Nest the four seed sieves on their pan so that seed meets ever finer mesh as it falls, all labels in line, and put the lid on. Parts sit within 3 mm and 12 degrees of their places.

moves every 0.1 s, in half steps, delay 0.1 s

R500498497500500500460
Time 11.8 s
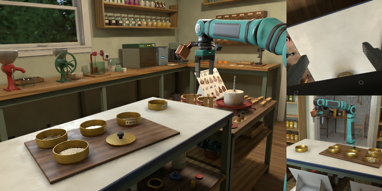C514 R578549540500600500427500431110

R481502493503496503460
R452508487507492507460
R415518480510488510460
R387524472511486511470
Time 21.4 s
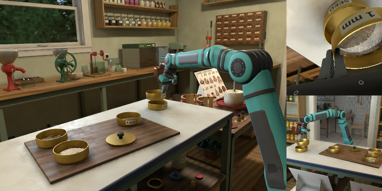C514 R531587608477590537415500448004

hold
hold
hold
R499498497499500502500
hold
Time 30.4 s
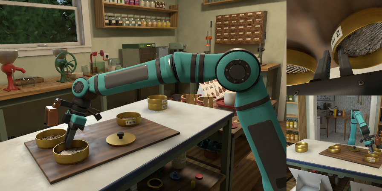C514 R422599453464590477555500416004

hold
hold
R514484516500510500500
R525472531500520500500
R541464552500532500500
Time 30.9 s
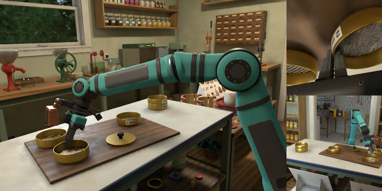C514 R424598455463590478551500414004

R552462565500542500500
R563466578500546500500
R569468586500550500500
R577470597500550500500
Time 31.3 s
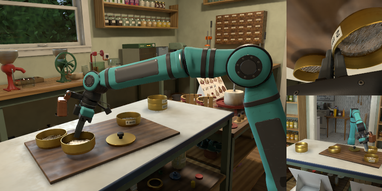C514 R432593467459590488528500404004

R582472603500550500500
R587470609500548500500
R589472612502548500500
R590472615502546500500
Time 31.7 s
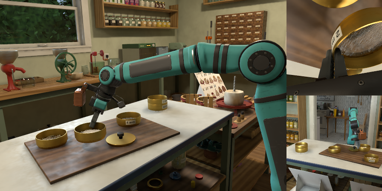C514 R446589484457590499501500400004

R591474617502544498500
R591476617500544498500
R593476618500542498500
R593478617500542500500
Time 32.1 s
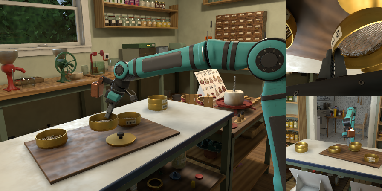C514 R460585503459591510476500403004

R591478618500542500500
R591478616500542500500
R591478617502542499500
R592480617502540499500
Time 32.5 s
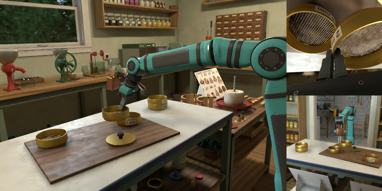C514 R475582522462591519454500411004

R592482617502540499500
R593482617500542500500
R591482617500542500500
R593482618500544500500
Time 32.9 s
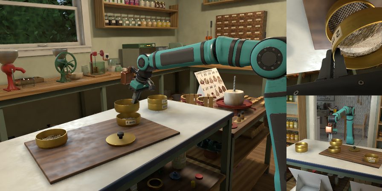C514 R489580542468591528434500424004

R591484617500544500500
R592486617501544499500
R593486615501546499500
R593488614501548498500
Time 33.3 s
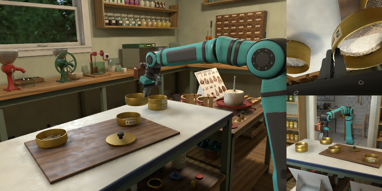C514 R504578561476591535418500443004

R590488613500548500500
R586492607500550500500
R580492599502550501500
R575494590503550499500
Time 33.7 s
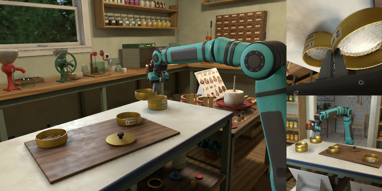C514 R520577581487591540404499472004

R567496582503550499500
R560498573501550498500
R552502562500550500500
R545504549500548500500
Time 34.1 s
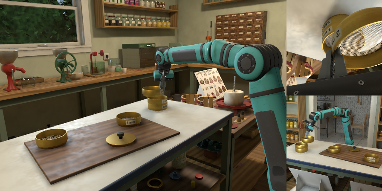C514 R529577592498591542400500496004

R538506540500548500500
R529510529500542500500
R520514522500534500500
R512512510
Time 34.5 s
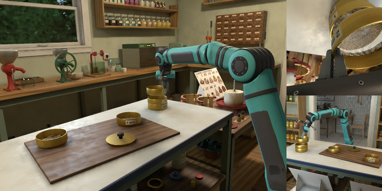C514 R534579598509591541402500521004

R505506503502510500500
hold
R500496498
hold
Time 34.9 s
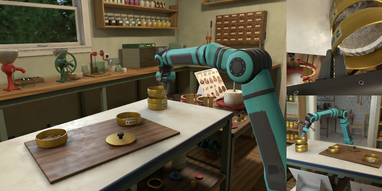C514 R535580599511590541403500525004

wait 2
R499496496
R497496495
R496494493
hold
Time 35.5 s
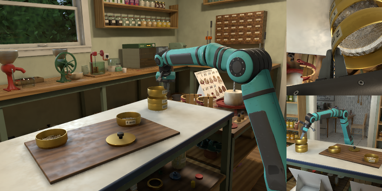C514 R535580599511590541403500525004

hold
hold
R501508498
R501520498
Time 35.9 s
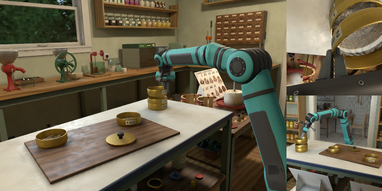C514 R535580598511590541403500525004

R501528498502500499500
R499528498
R499520498
R499514498
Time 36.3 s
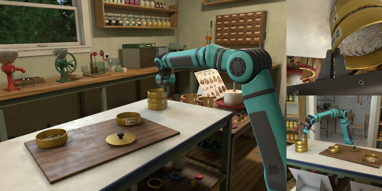C514 R535585598511590542403500525004

R501508496
R501502496
hold
hold
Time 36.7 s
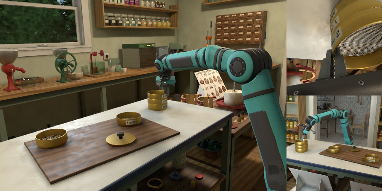C514 R535587598511590542403500525004

R499498498500500500532
hold
hold
hold
hold
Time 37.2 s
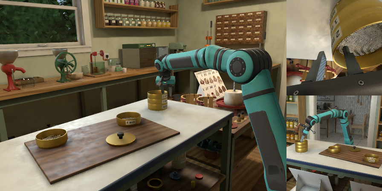C514 R535587598511590542403500525036

hold
R496478491500492500500
R486462479500484500500
R468448456500474500500
R452446431500466500500
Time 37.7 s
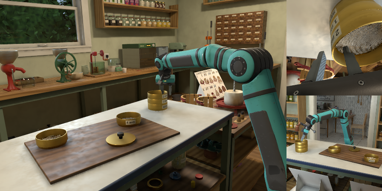C514 R533583596508590542402500518036

R437454410500460500500
R428462397500458500500
R422476389500458500500
R421486389500458502500
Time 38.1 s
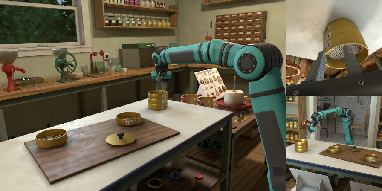C514 R522577581499590543400501495036

R425496390500458502500
R430504400500458502500
R446512422500462502500
R463516446498470502500
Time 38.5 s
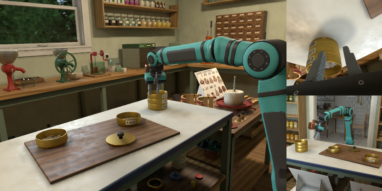C514 R510577564489590542404501472036

R482512470498480501500
R492506487
hold
hold
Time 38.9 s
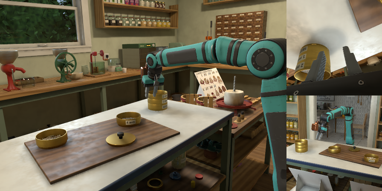C514 R508579561485590540407500464036

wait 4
R503498499
hold
hold
R490502470
R478506440500498500500
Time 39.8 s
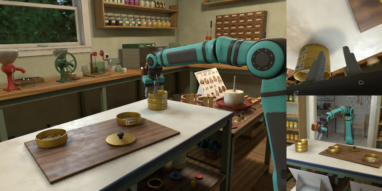C514 R508579560484591539407500464036

R463512406500496500500
R458516387500494500500
R452526378
R450528378500496500500
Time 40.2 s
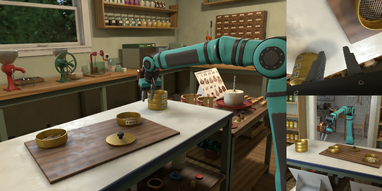C514 R501582544484590539408500462036

R455534399500496500500
R464532424500496500500
R479526456
hold
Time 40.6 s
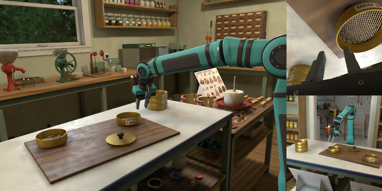C514 R494587530483590540408501460036

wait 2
R501496498
hold
R498508504
R495526511
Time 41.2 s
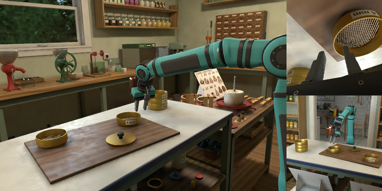C514 R494588529483590539408500460036

R494542519
R492550523
R493544521
R495536515
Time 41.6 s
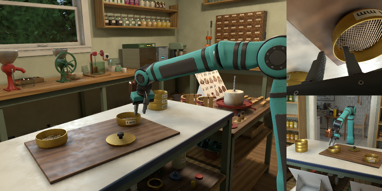C514 R492596533483590539408500460036

R498524510
hold
hold
R500498500
